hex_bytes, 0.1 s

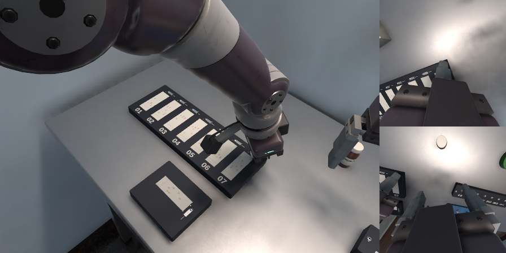R 293 350 230, 0 100 0, 94 0 -34, 94. L 158 439 321, 28 94 20, 22 14 -96, 0. Camera 476, 3 75 66, 100 -3 0

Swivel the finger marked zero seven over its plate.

8008008008008008000007E27E77EF800800800FF7
